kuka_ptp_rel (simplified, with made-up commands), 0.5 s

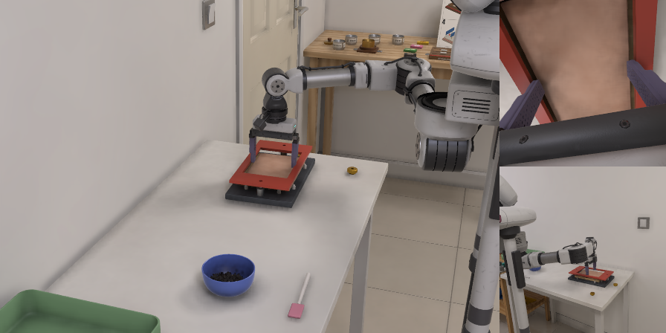R joints 77 98 -90 104 98 -87 -66, 693 -209 64, 1 0 -100, 100 5 1, 104. Torso joints 565. Base. Camera 182 1476 825, 30 -86 -41, -95 -33 0

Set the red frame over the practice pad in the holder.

PTP_REL {A1 -0.04, A2 -0.31, A3 -0.30, A4 0.28, A5 -0.39, A6 0.25, A7 0.29}
GRIP(110.0)
